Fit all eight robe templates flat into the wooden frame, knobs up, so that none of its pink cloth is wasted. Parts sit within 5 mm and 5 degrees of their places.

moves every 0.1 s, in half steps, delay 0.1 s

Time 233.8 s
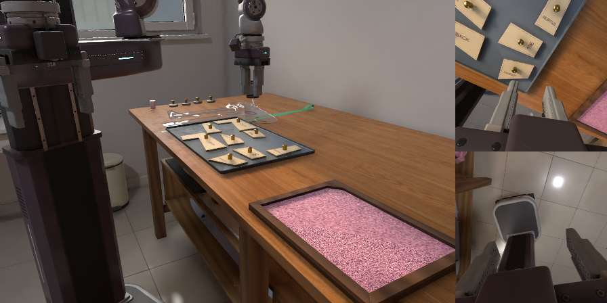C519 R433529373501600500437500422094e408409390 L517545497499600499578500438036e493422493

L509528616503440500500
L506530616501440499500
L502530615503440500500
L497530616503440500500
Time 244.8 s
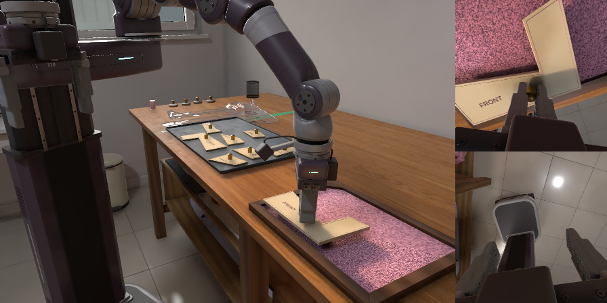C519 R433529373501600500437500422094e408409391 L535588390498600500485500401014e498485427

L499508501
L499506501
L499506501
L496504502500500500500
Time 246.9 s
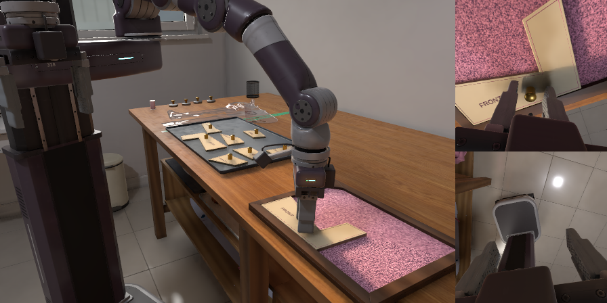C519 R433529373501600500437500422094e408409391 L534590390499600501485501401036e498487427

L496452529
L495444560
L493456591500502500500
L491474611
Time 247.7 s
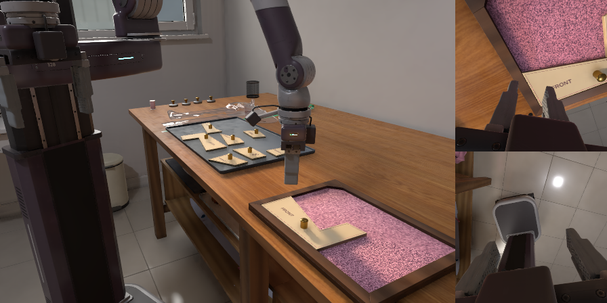C519 R433529373501600500437500422094e408409390 L532579425499600500483499402036e505460443

L492500622
L490500621503504500500
L490500621
L490500621501504499500
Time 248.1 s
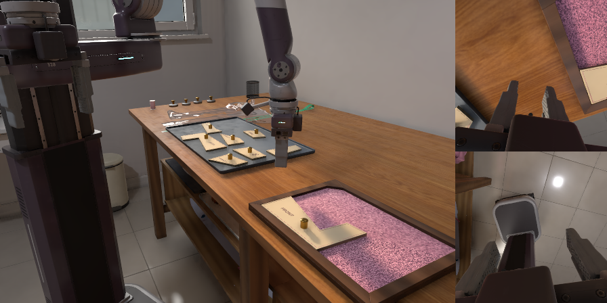C519 R433529373501600500437500422094e408409390 L530579449499600500480500402036e509456458

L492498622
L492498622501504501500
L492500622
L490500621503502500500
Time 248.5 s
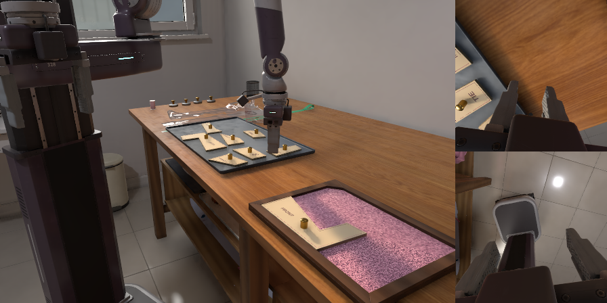C519 R433529373501600500437500422094e408409390 L529579474499600499478499403036e512454476

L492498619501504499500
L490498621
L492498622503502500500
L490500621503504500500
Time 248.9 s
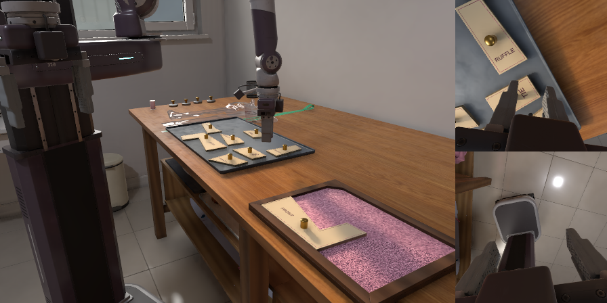C519 R433529373501600500437500422094e408409390 L527579498499600499476499403036e511454496

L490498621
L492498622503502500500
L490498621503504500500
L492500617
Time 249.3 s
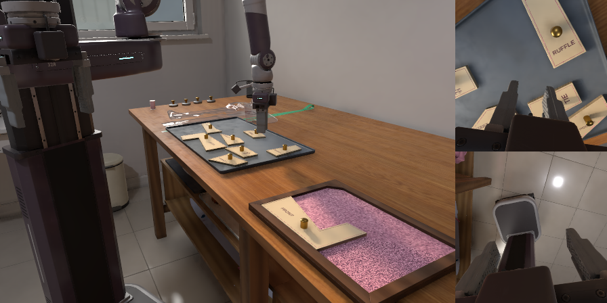C519 R433529373501600500437500422094e408409390 L526579523499600499473499404036e506455514

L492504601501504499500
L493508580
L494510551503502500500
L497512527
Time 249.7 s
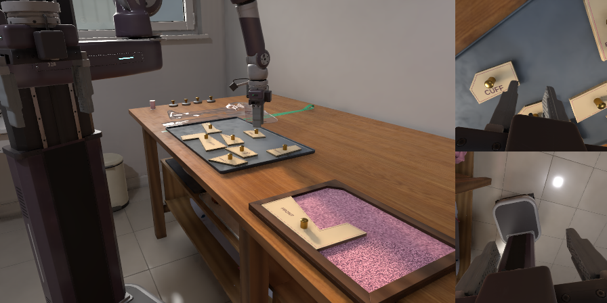C519 R433529373501600500437500422094e408409390 L525581540500600499471499404036e502459524

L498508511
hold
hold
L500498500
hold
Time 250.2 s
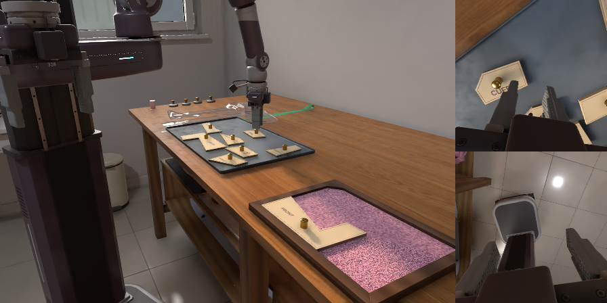C519 R433529373501600500437500422094e408409390 L525583541500600500471500404036e502461525

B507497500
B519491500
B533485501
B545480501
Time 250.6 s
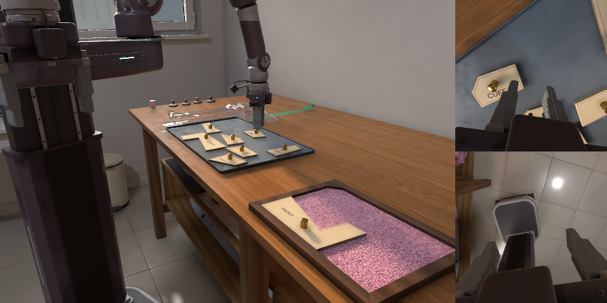C519 R436528368501600499437500422094e412409383 L527583536500600500471500404036e505460518

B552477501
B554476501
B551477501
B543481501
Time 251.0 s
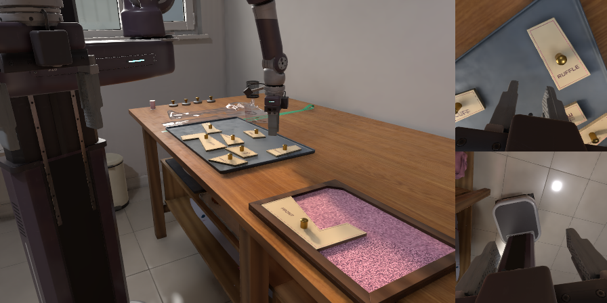C519 R449529342500600500437500422094e423409363 L540583511500600501472500404036e516461498

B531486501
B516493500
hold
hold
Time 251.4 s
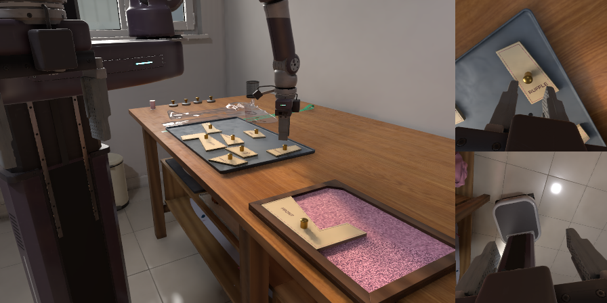C519 R452529337501600500437500422094e427409355 L543582505500600501471500404036e520461490

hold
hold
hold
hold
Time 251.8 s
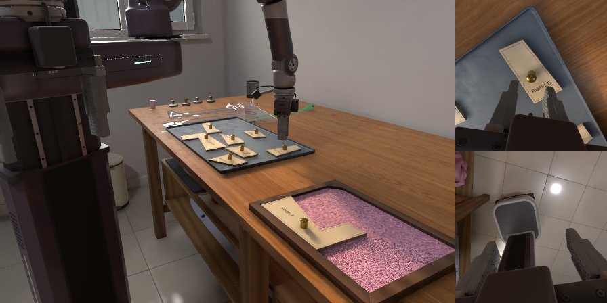C519 R452529338500600500437500422094e427409355 L543583506500600500472500404036e520461490

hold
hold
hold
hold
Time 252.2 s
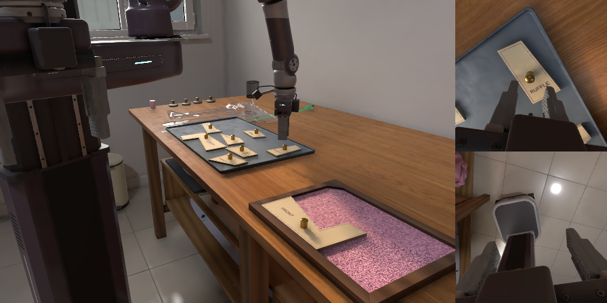C519 R452529338501600499437500422094e427409355 L543583506500600500472500404036e520461490

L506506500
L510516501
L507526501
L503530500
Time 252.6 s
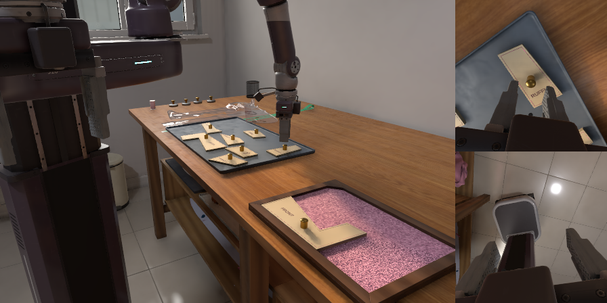C519 R452529337501600500437500422094e427409355 L545586506500600500472500404036e521464490

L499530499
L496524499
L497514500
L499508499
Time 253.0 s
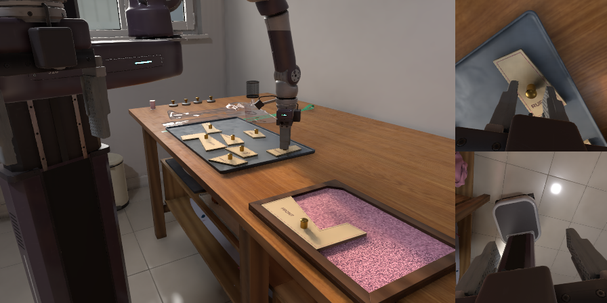C519 R452529338501600500437500422094e427409355 L544591506500600500472500404036e521469490

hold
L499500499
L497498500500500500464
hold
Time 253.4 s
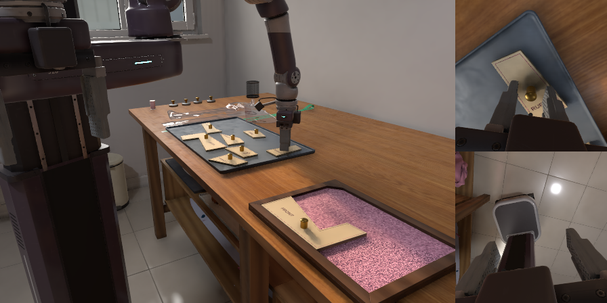C519 R452529338501600500437500422094e427409355 L544592506500600500472500404015e522470490

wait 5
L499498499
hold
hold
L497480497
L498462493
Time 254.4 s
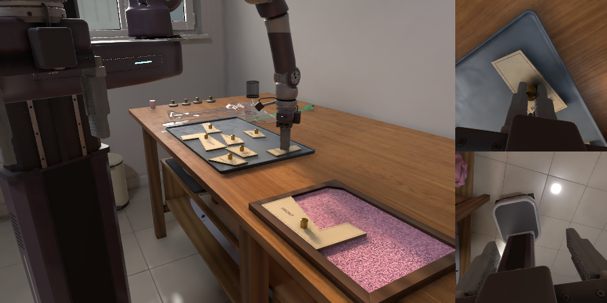C519 R452529338501600500437500422094e427409355 L544591506500600500472500404014e521469490

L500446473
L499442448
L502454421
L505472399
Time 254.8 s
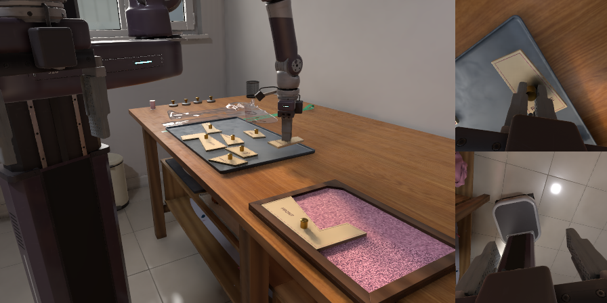C519 R452529338501600499437500422094e427409355 L545581497500600501472501404014e523458483

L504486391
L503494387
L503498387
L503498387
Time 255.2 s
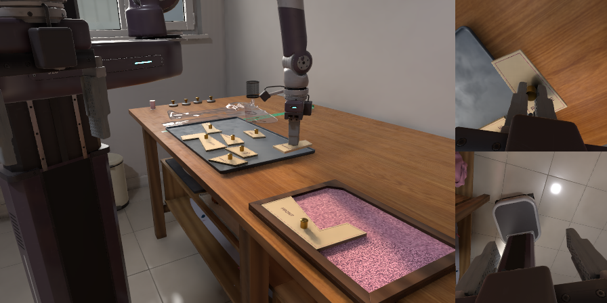C519 R452529338500600499437500422094e427409355 L546579474500600501472501404014e527454468

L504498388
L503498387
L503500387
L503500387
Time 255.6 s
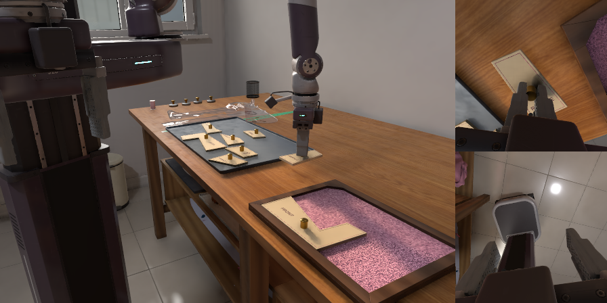C519 R452529337500600499437500422094e427409355 L548579451500600501472501404014e530453450

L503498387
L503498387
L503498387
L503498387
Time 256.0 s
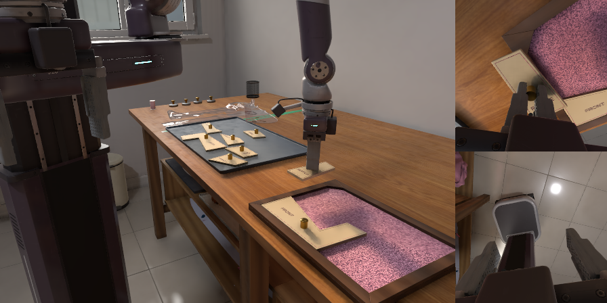C519 R452529337500600499437500422094e427409355 L549579428499600502472501404014e529454432

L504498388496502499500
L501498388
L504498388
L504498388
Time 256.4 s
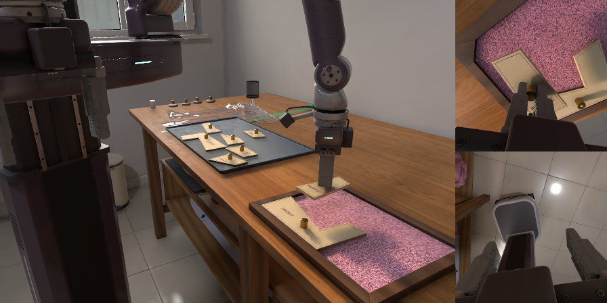C519 R452529337501600499437500422094e427409355 L550579406500600501471501404014e526456417

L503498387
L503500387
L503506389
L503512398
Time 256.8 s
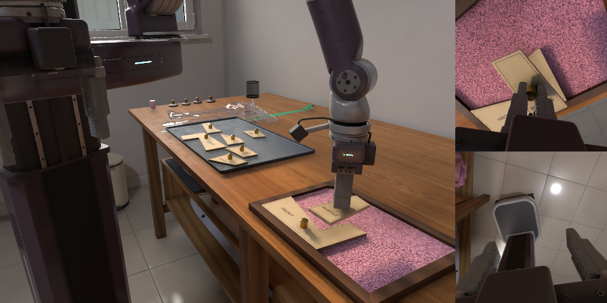C519 R452529337501600500437500422094e427409355 L551580380500600501471501404014e521462403

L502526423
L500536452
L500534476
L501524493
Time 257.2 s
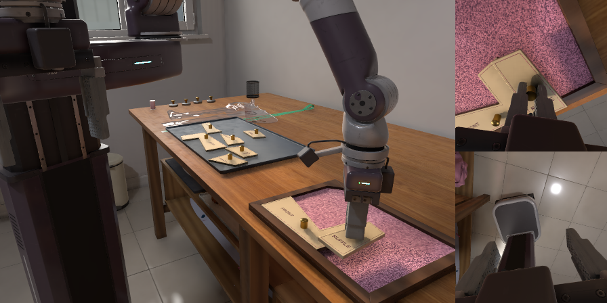C519 R452529337501600500437500422094e427409355 L552586371500600501471501404014e520472398

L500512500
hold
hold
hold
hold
